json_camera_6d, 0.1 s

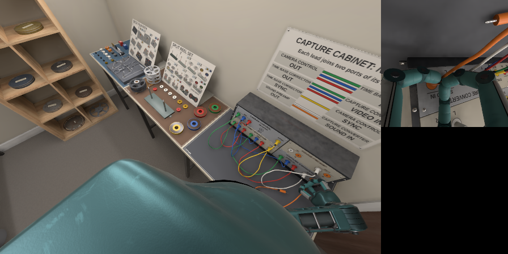R 560 275 655, 13 -25 96, -61 -78 -12, 3, tips 0 -15 138, 4 2 136, -8 5 135. Base. Camera 1614, 0 -55 -84
{"arm": {"position": [0.560, 0.275, 0.655], "rotation": [-0.778, 0.574, 0.255, -0.615, -0.779, -0.123], "gripper": 0.003, "thumb": [0.000, -0.015, 0.138], "index": [0.004, 0.002, 0.136], "middle": [-0.008, 0.005, 0.135]}, "base": [0.000, 0.000, 0.000]}

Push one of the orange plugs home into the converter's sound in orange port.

{"arm": {"position": [0.564, 0.270, 0.655], "rotation": [-0.778, 0.569, 0.268, -0.613, -0.780, -0.125], "gripper": 0.000, "thumb": [0.000, -0.008, 0.133], "index": [-0.003, -0.001, 0.130], "middle": [-0.002, 0.001, 0.131]}, "base": [0.000, 0.000, 0.000]}
